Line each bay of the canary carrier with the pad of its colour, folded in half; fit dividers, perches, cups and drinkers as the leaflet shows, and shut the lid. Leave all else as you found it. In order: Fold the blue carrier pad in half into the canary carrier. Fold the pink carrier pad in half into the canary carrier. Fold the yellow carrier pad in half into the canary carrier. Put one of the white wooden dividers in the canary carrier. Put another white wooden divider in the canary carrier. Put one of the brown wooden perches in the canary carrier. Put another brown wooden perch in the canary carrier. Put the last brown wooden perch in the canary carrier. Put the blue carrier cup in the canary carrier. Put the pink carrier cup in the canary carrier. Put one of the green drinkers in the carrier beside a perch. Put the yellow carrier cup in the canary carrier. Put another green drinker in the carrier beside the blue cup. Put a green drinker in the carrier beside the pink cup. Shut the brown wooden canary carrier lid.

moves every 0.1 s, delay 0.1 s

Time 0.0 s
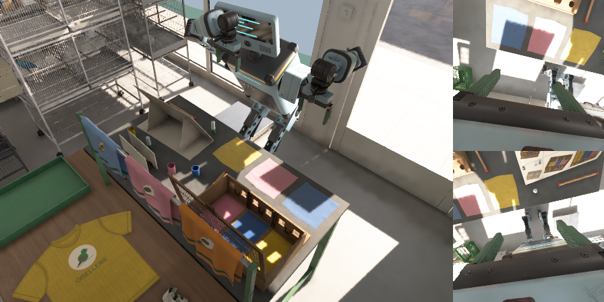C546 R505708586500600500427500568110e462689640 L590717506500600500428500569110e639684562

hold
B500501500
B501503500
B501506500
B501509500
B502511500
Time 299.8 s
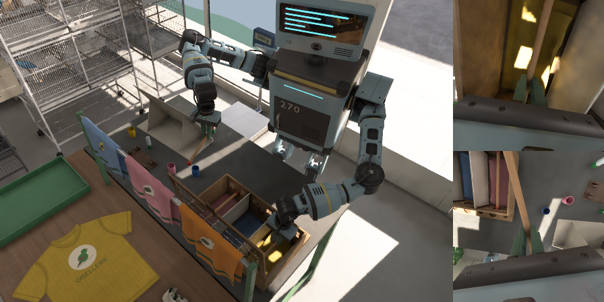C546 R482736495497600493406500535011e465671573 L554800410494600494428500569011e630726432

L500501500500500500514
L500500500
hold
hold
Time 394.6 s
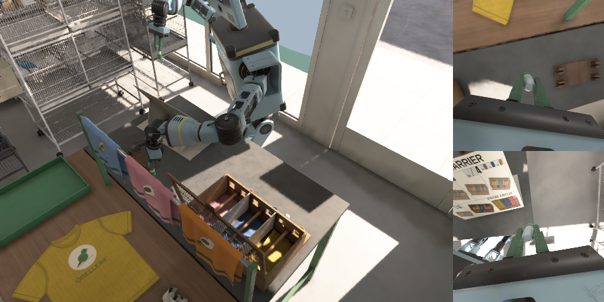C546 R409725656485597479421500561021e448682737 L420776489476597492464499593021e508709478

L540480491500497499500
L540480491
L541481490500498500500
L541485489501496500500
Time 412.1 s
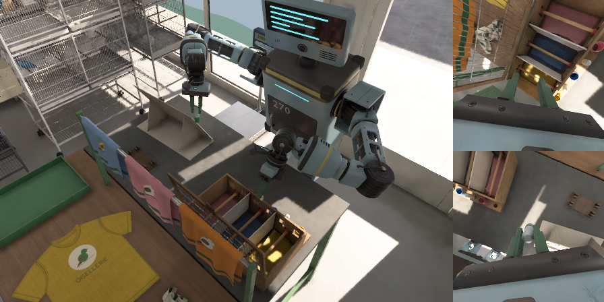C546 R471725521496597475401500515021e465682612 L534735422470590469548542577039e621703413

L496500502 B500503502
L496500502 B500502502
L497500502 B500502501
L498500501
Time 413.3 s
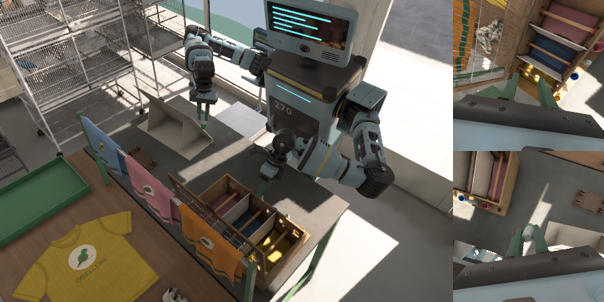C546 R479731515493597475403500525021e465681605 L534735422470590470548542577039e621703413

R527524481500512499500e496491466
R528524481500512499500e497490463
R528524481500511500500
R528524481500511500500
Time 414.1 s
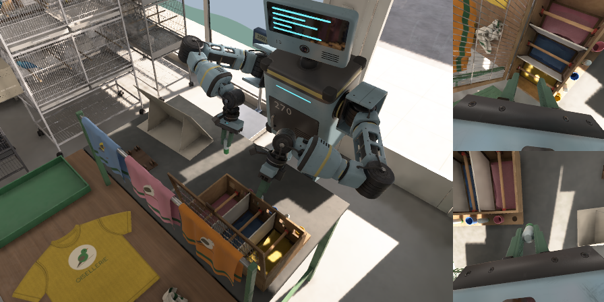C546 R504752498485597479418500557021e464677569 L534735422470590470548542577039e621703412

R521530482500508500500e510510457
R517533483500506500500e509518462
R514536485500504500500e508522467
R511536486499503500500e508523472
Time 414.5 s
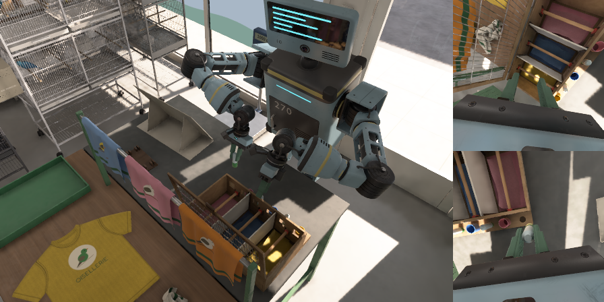C546 R512764491483597481424499566021e468682550 L534736422470591470548542577039e621703412

R510537487499503500500e508525475
R507539489500502500500e507527480
R503538491500501500500e506526485
R501531495
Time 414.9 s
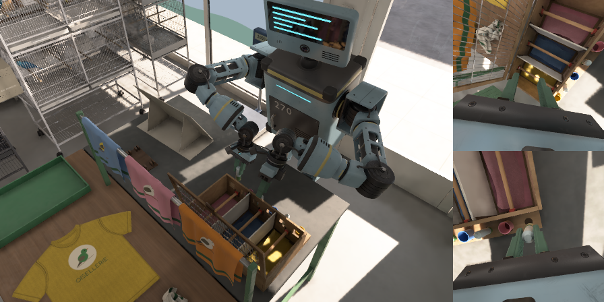C546 R516783485482597482427499569021e472693539 L534735422470590469548542577039e621703413

R499521498
R499510499
hold
hold
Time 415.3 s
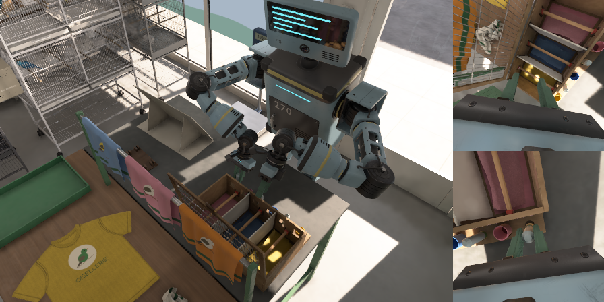C546 R516791484482597481427500569021e473700536 L534735422470590470548542577039e621703413

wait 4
R500499499
hold
hold
hold
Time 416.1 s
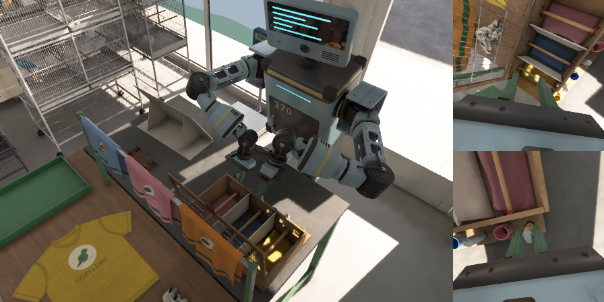C546 R516791484482597481428500569021e473700536 L534735422470590470548542577039e621703413

R499501499
R498501498
R498502498
R498502498
hold
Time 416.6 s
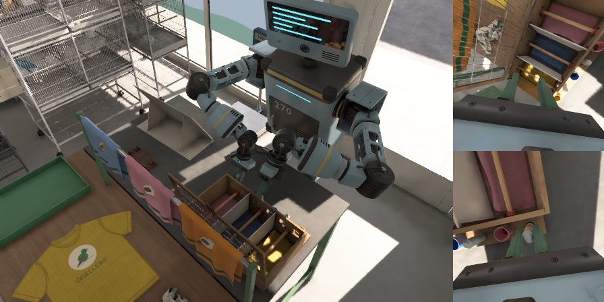C546 R516791483482597481428500569021e473701536 L534735422470590470548542577039e621703413

hold
R500500500
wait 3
R500501501
hold
R500502500
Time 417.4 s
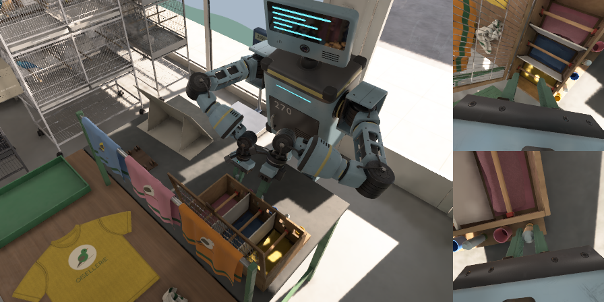C546 R515792483482597481428500569021e473701536 L534735422470590470548542577039e621703413

R500503500
R500503500
R500504500
R500505500
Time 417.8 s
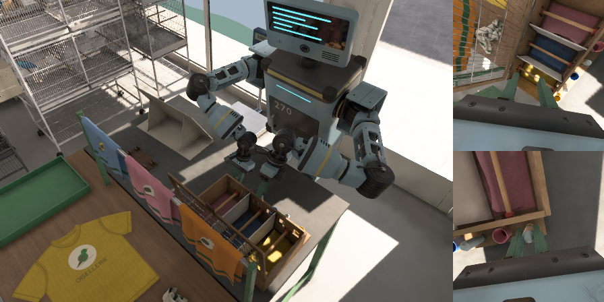C546 R515793483482597481428500569021e473702536 L534735422470590470548542577039e621703413

hold
hold
hold
R500502500
R500503500
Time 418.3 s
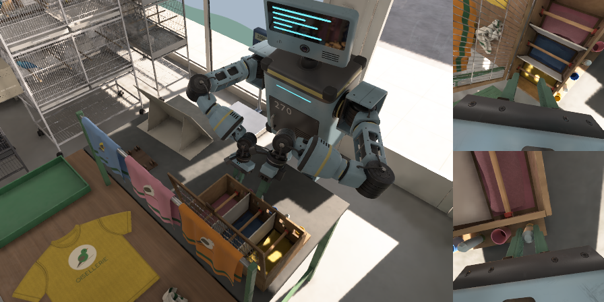C546 R515794483482597481428500569021e473703536 L534735422470590470548542577039e621703413

R500504500
R500504500
R500504500
R500504500
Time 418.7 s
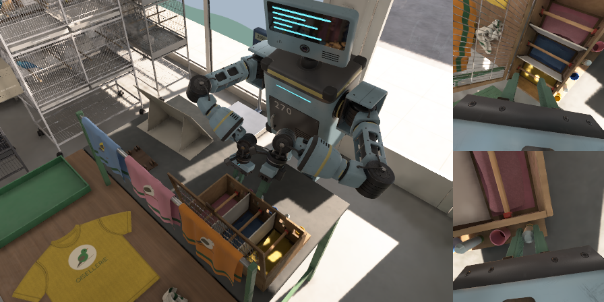C546 R515796483482597481427500569021e473704536 L534735422470590470548542577039e621703413

R500504500
R500504500
hold
hold
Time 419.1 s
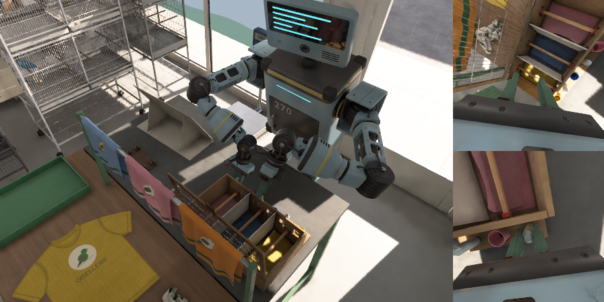C546 R515797483482597481428500569021e473705535 L534735422470590470548542577039e621703413

R500501500
R500502500
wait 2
R500501500500500500521e501497499
R500499500e500496499
hold
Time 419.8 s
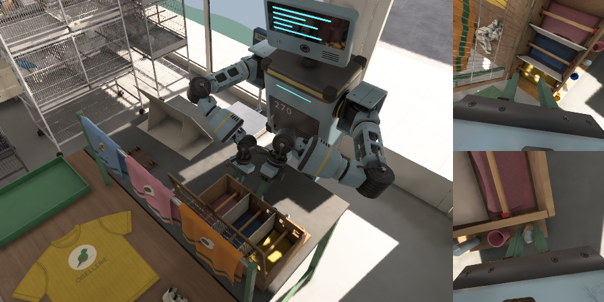C546 R515798483482597481428500569029e474705535 L534736422470591470548542577039e621703413

hold
hold
hold
hold
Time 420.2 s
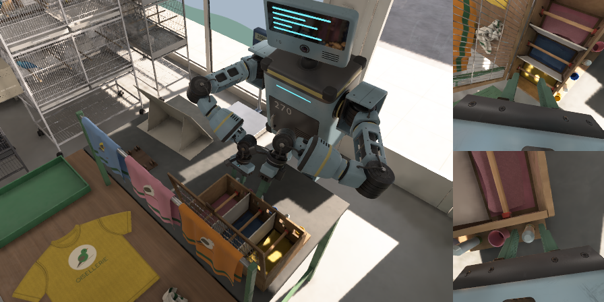C546 R515797483482597481427500569042e474704535 L534735422470590470548542577039e621703413

hold
R500491500 L492494496500501500500
R500480500 L484488492500503500497
R498470501499499499500 L476481489500505500500
R495466503498497499500e492474515 L470478486500505500500
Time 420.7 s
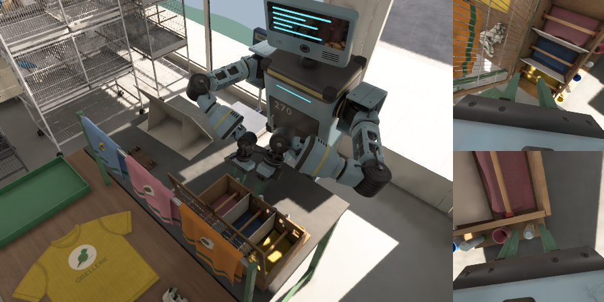C546 R515791483482597481427500569042e473702536 L529732419470591471551542576036e618702413

R487467508496493499500 L467475485500505500500
R481471513494489498500 L468475485500506500496
R478473515492487498500 L467475485500506500500
R478472515491486498500 L467474485500506500500
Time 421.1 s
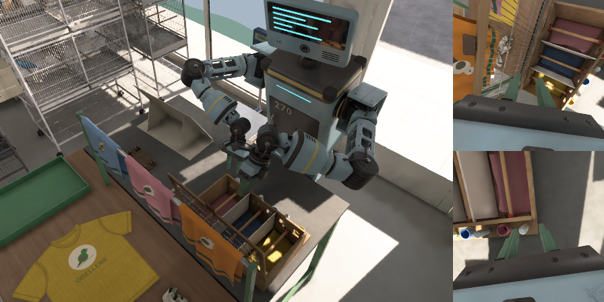C546 R509777487487595472420507559042e467692548 L515721412468591474557541571032e607696416

R478472515491486498500e488485557 L468475484500506500500
R479474515492487498500 L468477484500505500497
R479474515493487498500 L469485480500504500500
R480475514493488498500 L471494477
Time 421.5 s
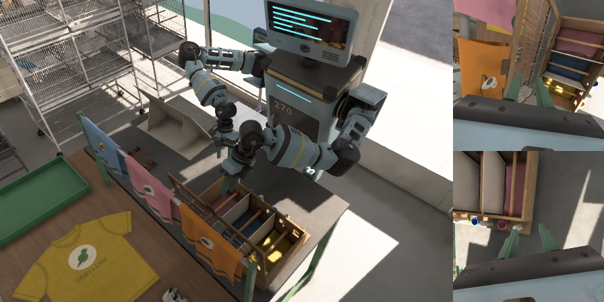C546 R500765494498591458410516540042e461686573 L501711405466591477563540566029e593689423

R483480511494490498500 L476499478
R488485508495492499500 L483501483499500501500
R493492504 L491502490
R498497502
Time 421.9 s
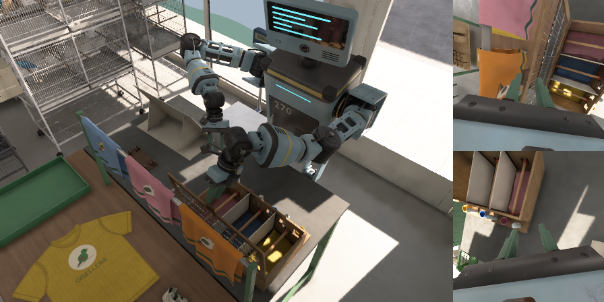C546 R493757498506587451406521525042e461685592 L492710397466591478564540565029e580685434

R500499500500500500500
hold
hold
hold
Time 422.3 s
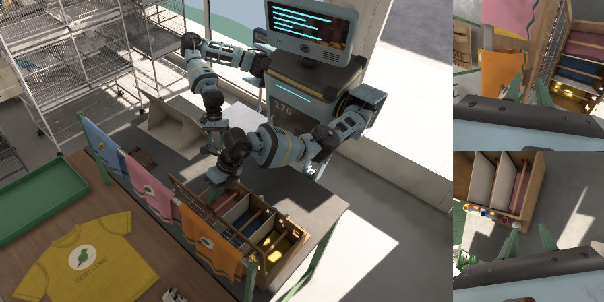C546 R493757498507587451405521525042e462685594 L491710397465591477564541565029e579685435

L498508496
L497516493
L496519492
L496517493
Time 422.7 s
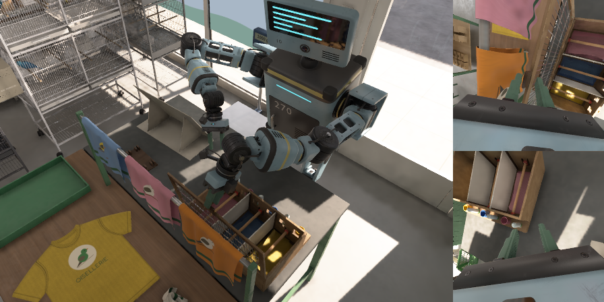C546 R493757498507587451406521525042e462685593 L490715395466591477564541565029e578687435

L497510496
hold
R500500500
hold
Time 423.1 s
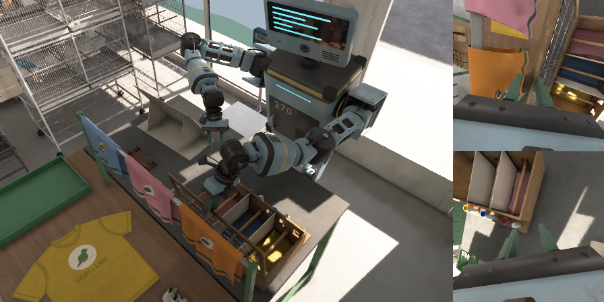C546 R493757498507587451406521525042e461685593 L489718393465591477564541565029e576689436

hold
L503499504
L507498508499500500500
L512498512498500500500e522503480
L515498514498499500500e524502480
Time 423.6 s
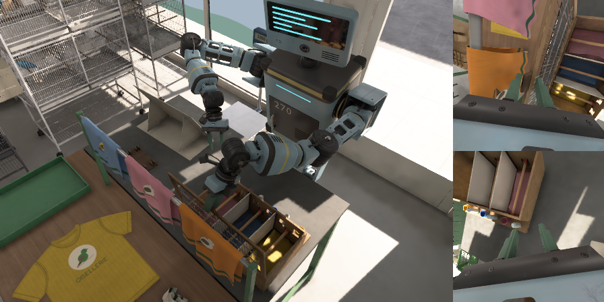C546 R493757498507587451406521525042e461685593 L491718395465591476564541565029e580690433

L516498516e522503483
L516499516499500500500e521503486
L516500516498500500500
L516501516498499500500
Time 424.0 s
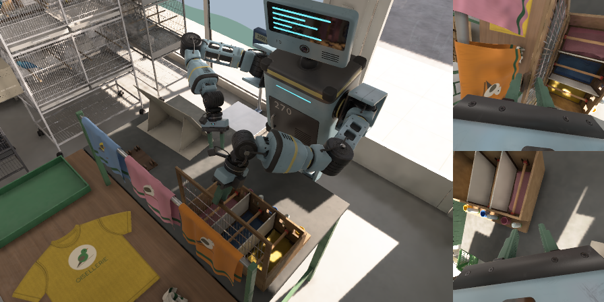C546 R493757498507587451406521525042e461686593 L497717401465590474563543565029e590691425

L516503516498499501500
L515502516497500502500
L515503515497500501500
L515505515497499501500
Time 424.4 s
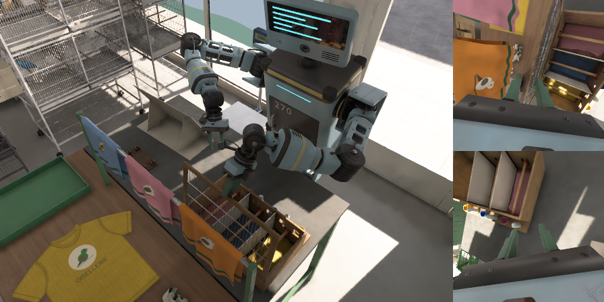C546 R493757498507587451406521525042e461685593 L504718408464588470562546563029e598693420

L514506515497499501500
L514506515497500501500
L514506515497500501500
L514507515497499502500
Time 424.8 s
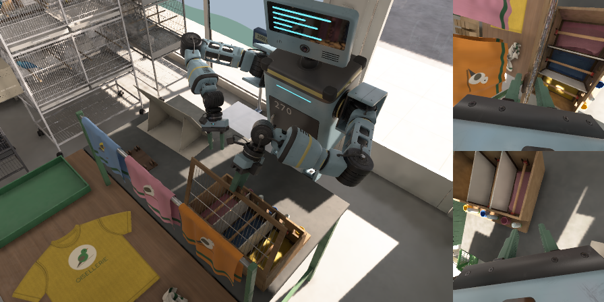C546 R493757498507587451406521525042e461685593 L511720416462586465560551561029e604695417

L514508514497499502500
L513509514497500501500
L511508511498500501500
L507505507499499501500
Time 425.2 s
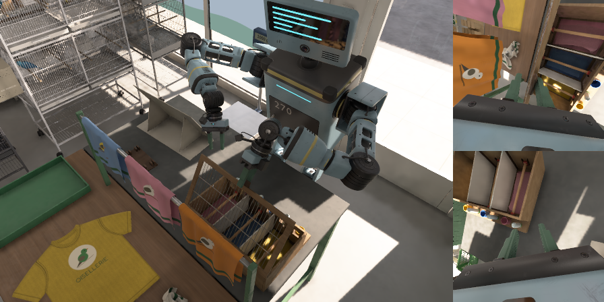C546 R493757498507587451406521525042e461685593 L517724422460583460558556559029e608697416

L503503503
hold
L500500500
hold
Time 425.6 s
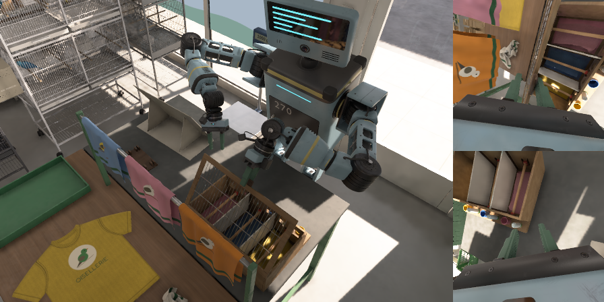C546 R493757498507587451406521525042e461685593 L519725424460582459557557559029e609698415

hold
L503502503499500501500
L507505507498500501500e505499498
L511510511497500501500
L512512513496499502500
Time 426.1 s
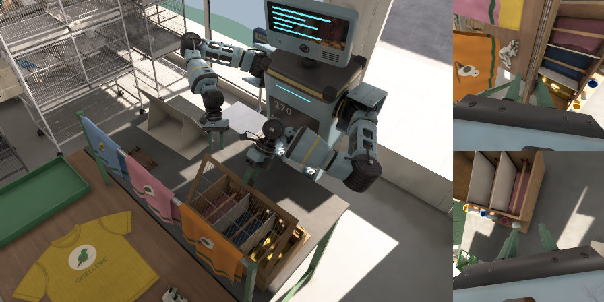C546 R493757498507587451406521525042e461686593 L521726426459581458557558558029e611698415

L513513513496499503500
L513515513496499502500
L513516513497499502500
L512516513497499502500
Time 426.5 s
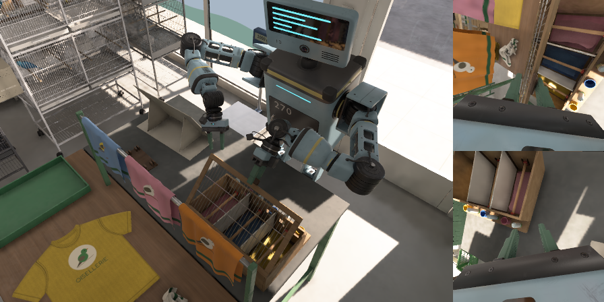C546 R493757498507587451406521525042e461686593 L527732432457577453554564555029e613701414

L511517512496499502500
L511517511496499502500
L510518511497500502500
L510518510497499502500
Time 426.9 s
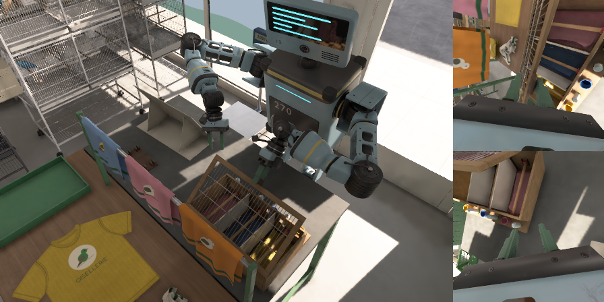C546 R493757498507587451406521525042e461686593 L532739437455573448551568552029e613705414

L510519510497499502500
L509520510496500502500
L508521509497500503500
L507521508497500503500
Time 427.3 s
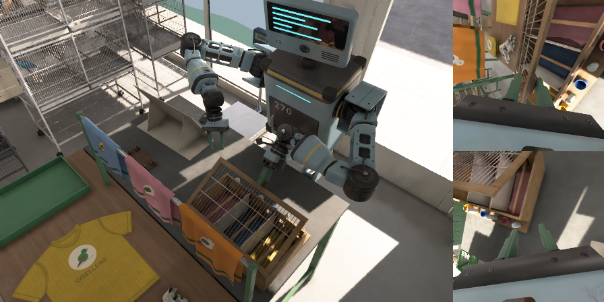C546 R493757498507587451406521525042e461686593 L536748442453568444548573549029e613711414

L507521507497500503500e499511502
L506521507497500503500
L506522507497500502500
L506523506497500502500
